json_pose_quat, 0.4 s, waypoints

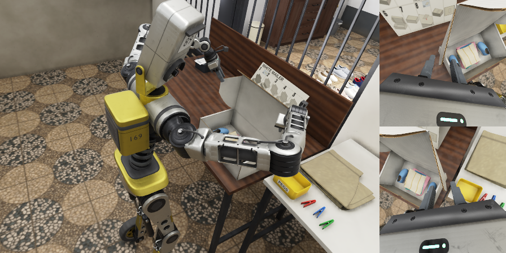R 552 -234 1095, 46 34 -82, 59 -81 -1, 38. L 558 250 1094, 44 -35 -82, -61 -79 1, 38. Base. Camera -298 -746 1824, 43 63 -64, 86 -50 8
{"right": {"position": [0.552, -0.234, 1.095], "rotation": [0.095, -0.908, -0.293, -0.284], "gripper": 0.038}, "left": {"position": [0.558, 0.250, 1.094], "rotation": [0.099, 0.904, -0.307, 0.279], "gripper": 0.038}, "base": [0.000, 0.000, 0.000]}

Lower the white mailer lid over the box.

{"right": {"position": [0.574, -0.219, 1.057], "rotation": [0.097, -0.907, -0.297, -0.284], "gripper": 0.016}, "left": {"position": [0.579, 0.233, 1.056], "rotation": [0.098, 0.903, -0.309, 0.282], "gripper": 0.016}}
